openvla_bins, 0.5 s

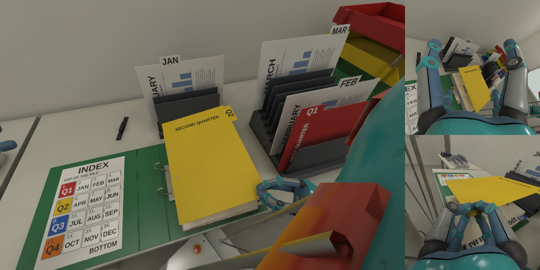R 135 129 359, -96 -11 25, 27 -25 93, 0, tips 0 -6 121, 7 0 122, 0 7 122, -6 0 123. L -310 -36 204, 52 -55 66, 9 -73 -68, 126, tips 0 73 123, 73 0 123, 0 -73 123, -73 0 123. Base. Head -40 52. Camera 1213, 0 -62 -79

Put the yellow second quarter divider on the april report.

132 141 143 123 127 133 0 128 128 128 128 128 128 128 128 128 128 128 128 128 128 128 128 128 128 255 128 128 128 128 128 128 128 128 128 128 128 128 128 128 128 128 128
